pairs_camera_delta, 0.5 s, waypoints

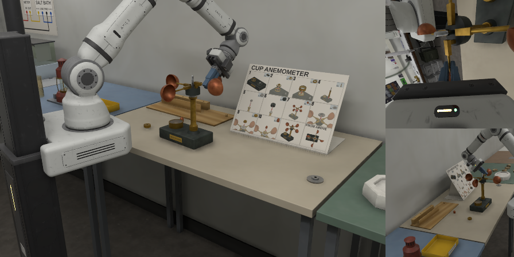R 52 -159 1445, -51 82 -25, 49 52 70, 5. Base. Camera 594, -2 -94 -34

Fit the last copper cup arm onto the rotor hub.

position x=+1 y=+14 z=+5 rotation rx=+0.0 ry=+0.0 rz=+0.0 grip=-5 | base forward=+0 left=+0 turn_left=+0.0
